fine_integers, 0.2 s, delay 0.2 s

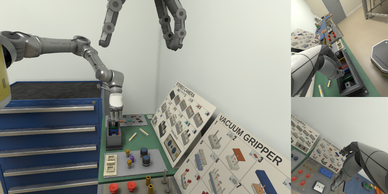R 569 -336 498, 0 0 -100, 100 0 0, 104, tips 9 -10 133, 25 112 135, 7 113 135, -11 113 131. L 527 177 79, -2 1 -100, -5 100 1, 5, tips 16 -35 134, 17 -65 136, 7 -48 78, -11 -44 72. Base. Camera 516 -672 509, 19 93 -32, 98 -19 4
56919,-33596,49848,-22198,-22207,28,10370,876,-998,13307,2490,11225,13492,653,11268,13534,-1139,11309,13134,52700,17721,7878,820,-31172,-201,511,1602,-3538,13444,1694,-6532,13551,699,-4807,7830,-1063,-4361,7211,0,0,0

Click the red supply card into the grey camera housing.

56941,-33539,49861,-22193,-22205,40,10370,877,-993,13308,2491,11221,13493,655,11266,13535,-1140,11305,13136,52593,24269,9072,451,-31287,-114,543,1620,-3446,13444,1689,-6540,13561,700,-4697,7988,-1062,-4344,7221,-2,-2,1
